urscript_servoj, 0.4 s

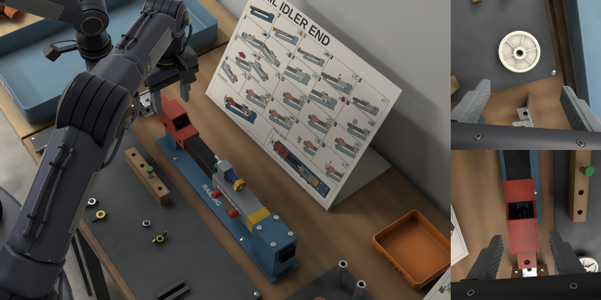R joints -36 56 -2 59 -15 77 -50, 523 83 139, -1 0 -100, -100 0 1, 55. L joints -3 23 1 106 -27 57 -1, 433 228 96, -1 3 -100, 34 94 2, 83. Torso joints 506. Base. Camera 54 -800 1206, 36 52 -78, 82 -57 0
servoj([-0.6227, 0.9830, -0.0285, 1.0279, -0.2675, 1.3509, -0.8792]) # right
rq_move(128) # right
servoj([-0.0478, 0.3945, 0.0168, 1.8487, -0.4650, 0.9890, -0.0093]) # left
rq_move(63) # left
set_torso([0.506])
set_base([0.000, 0.000, 0.0000])

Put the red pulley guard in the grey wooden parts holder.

servoj([-0.6156, 1.0254, -0.0561, 1.0740, -0.2530, 1.2494, -0.8861]) # right
rq_move(221) # right
servoj([-0.0749, 0.3703, -0.0655, 2.0143, -0.4640, 0.8130, 0.3433]) # left
rq_move(72) # left
set_base([0.000, 0.000, -0.0004])
